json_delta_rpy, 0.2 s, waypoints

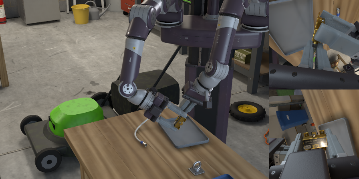R 522 -73 106, -3 85 -53, 16 -52 -84, 54. L 471 -67 123, -12 -51 -85, 27 -84 47, 10. Camera 1724 68 818, -87 -22 -43, -24 97 -2

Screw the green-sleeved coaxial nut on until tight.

{"right": {"position": {"x": 1.2, "y": 0.4, "z": -0.5}, "rotation": {"roll": -0.1, "pitch": -0.6, "yaw": -0.3}, "grip": 0.47}, "left": {"position": {"x": 0.9, "y": -1.1, "z": -0.2}, "rotation": {"roll": 8.5, "pitch": 3.0, "yaw": 0.4}, "grip": 0.00}}
